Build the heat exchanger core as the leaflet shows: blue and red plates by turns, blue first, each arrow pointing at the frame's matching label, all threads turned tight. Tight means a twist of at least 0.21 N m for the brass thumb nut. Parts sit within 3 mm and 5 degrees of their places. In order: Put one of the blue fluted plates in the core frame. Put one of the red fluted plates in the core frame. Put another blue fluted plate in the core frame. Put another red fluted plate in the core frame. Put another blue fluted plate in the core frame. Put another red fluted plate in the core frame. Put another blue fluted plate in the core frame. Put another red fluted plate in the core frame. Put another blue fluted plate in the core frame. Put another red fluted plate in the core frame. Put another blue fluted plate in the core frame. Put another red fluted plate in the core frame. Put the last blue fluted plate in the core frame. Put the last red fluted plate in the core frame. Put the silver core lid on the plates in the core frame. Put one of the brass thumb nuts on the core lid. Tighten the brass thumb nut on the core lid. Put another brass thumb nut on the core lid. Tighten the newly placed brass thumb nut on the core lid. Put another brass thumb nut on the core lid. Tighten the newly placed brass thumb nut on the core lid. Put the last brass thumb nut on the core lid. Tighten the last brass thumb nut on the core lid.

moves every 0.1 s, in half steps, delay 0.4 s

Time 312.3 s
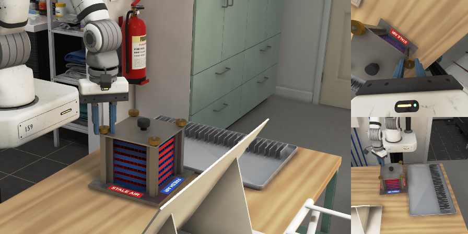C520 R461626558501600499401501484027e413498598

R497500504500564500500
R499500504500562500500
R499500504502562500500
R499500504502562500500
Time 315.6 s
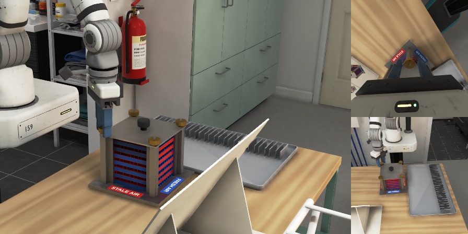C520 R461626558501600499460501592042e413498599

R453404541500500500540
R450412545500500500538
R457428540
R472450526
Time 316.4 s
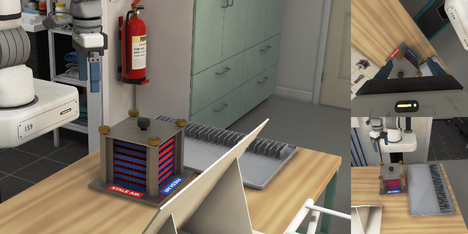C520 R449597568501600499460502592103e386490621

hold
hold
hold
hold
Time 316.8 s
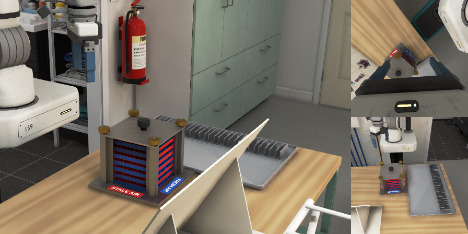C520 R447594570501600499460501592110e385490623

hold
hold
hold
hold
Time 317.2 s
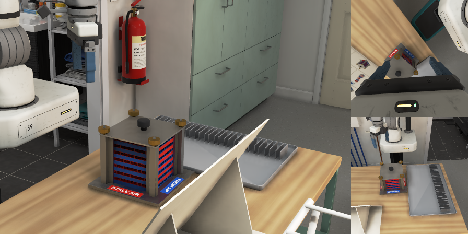C520 R447594570501600499460501592110e385490623

hold
hold
hold
hold
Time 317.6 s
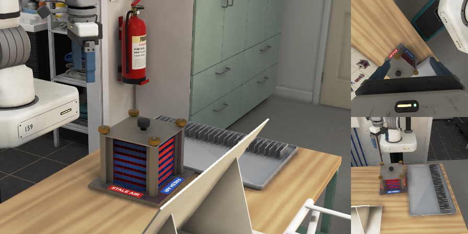C520 R447594570501600499460501592110e385490623

done
